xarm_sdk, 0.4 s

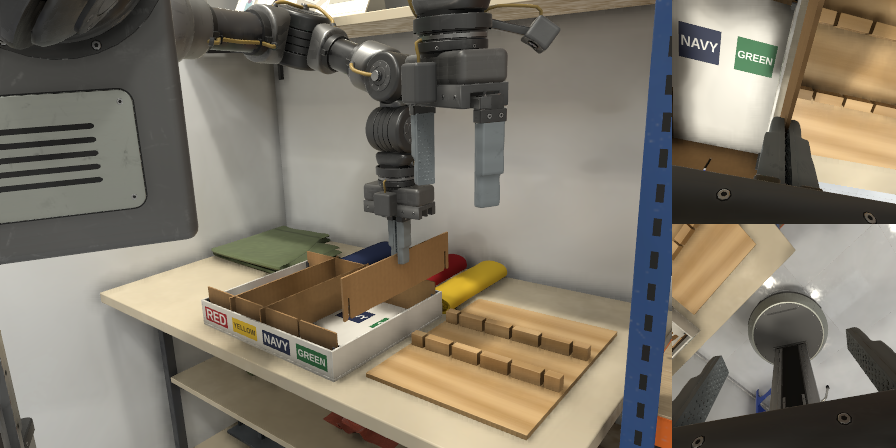R 382 -61 1151, 0 0 -100, 0 -100 0, 110. L 475 282 961, 0 0 -100, 49 -87 0, 2. Base. Camera 114 -545 1259, 28 92 -26, 95 -31 -6
right.set_servo_cartesian([382.1, -61.4, 1151.1, -179.9, 0.1, 0.0])
right.set_gripper_position(850)
left.set_servo_cartesian([475.3, 282.4, 961.1, 179.9, -0.2, 29.2])
left.set_gripper_position(16)
base.move(0.0, 0.0, 0.0)

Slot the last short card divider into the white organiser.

right.set_servo_cartesian([381.8, -61.4, 1151.3, -180.0, 0.0, 0.0])
left.set_servo_cartesian([415.6, 355.0, 950.8, 179.9, -0.1, 28.7])
left.set_gripper_position(3)
